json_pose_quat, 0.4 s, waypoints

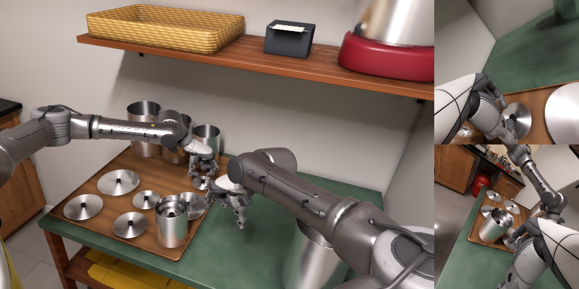R 569 65 159, 0 0 -100, -13 99 0, 63, tips 10 -3 134, 16 105 135, 7 47 80, -11 43 72. L 726 341 48, -1 0 -100, -84 55 0, 12, tips 16 -31 122, 18 -70 124, 6 -47 80, -11 -44 71. Base. Camera 153 -344 733, 58 62 -52, 75 -66 5
{"right": {"position": [0.569, 0.065, 0.159], "rotation": [0.000, 0.065, -0.998, 0.001], "gripper": 0.063, "thumb": [0.010, -0.003, 0.134], "index": [0.016, 0.105, 0.135], "middle": [0.007, 0.047, 0.080], "ring": [-0.011, 0.043, 0.072]}, "left": {"position": [0.726, 0.341, 0.048], "rotation": [0.004, 0.476, -0.879, 0.000], "gripper": 0.012, "thumb": [0.016, -0.031, 0.122], "index": [0.018, -0.070, 0.124], "middle": [0.006, -0.047, 0.080], "ring": [-0.011, -0.044, 0.071]}, "base": [0.000, 0.000, 0.000]}

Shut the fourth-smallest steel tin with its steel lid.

{"right": {"index": [0.016, 0.104, 0.135]}, "left": {"position": [0.730, 0.343, 0.044], "rotation": [0.000, 0.478, -0.878, 0.000], "index": [0.017, -0.071, 0.124], "middle": [0.006, -0.047, 0.079], "ring": [-0.011, -0.043, 0.071]}}
